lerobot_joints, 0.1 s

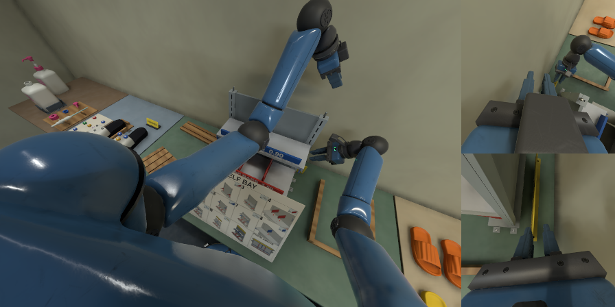R joints 3 42 69 41 -102 83, 682 -100 158, 10 64 -76, 94 19 28, 23. L joints -13 70 78 28 -109 -46, 713 -31 493, 42 -55 -72, -90 -30 -30, 20. Torso joints 627. Base. Camera 97 36 746, 54 29 -79, 48 -88 0
{"right_j1.pos": 2.6, "right_j2.pos": 42.3, "right_j3.pos": 69.1, "right_j4.pos": 41.1, "right_j5.pos": -102.4, "right_j6.pos": 83.1, "right_grip.pos": 24, "left_j1.pos": -13.1, "left_j2.pos": 70.4, "left_j3.pos": 77.8, "left_j4.pos": 27.6, "left_j5.pos": -109.5, "left_j6.pos": -46.4, "left_grip.pos": 21, "t1.pos": 626.8, "forward.pos": 0.0, "left.pos": 0.0, "turn_left.pos": 0.0}

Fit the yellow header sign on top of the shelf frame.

{"right_j1.pos": 3.1, "right_j2.pos": 43.0, "right_j3.pos": 63.7, "right_j4.pos": 43.3, "right_j5.pos": -101.4, "right_j6.pos": 88.5, "right_grip.pos": 24, "left_j1.pos": -13.1, "left_j2.pos": 70.4, "left_j3.pos": 77.8, "left_j4.pos": 27.6, "left_j5.pos": -109.5, "left_j6.pos": -46.4, "left_grip.pos": 21, "t1.pos": 626.7, "forward.pos": 0.0, "left.pos": 0.0, "turn_left.pos": 0.0}
